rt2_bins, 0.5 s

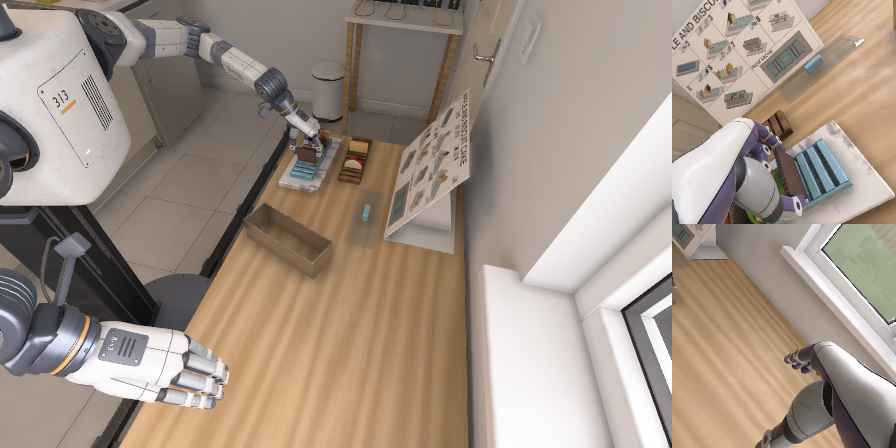R 369 -432 250, 0 0 -100, 100 0 0, 96, tips 15 -12 123, 21 106 124, 4 106 125, -13 107 122, -28 104 102. L 524 290 82, 0 0 -100, -95 31 0, 39, tips 15 -10 124, 15 -83 125, 6 -45 63, -10 -43 56, -22 -42 51. Base. Camera 562 -599 732, 5 67 -74, 100 -4 3

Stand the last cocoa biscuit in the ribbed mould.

0 128 128 128 128 128 128 0 128 128 128 128 128 128 128 128 128 128 128 128 128 128 128 128 128 121 126 127 128 192 128 128 128 128 128 128 128 128 128 128 128 128 128 128 128 128 128 128
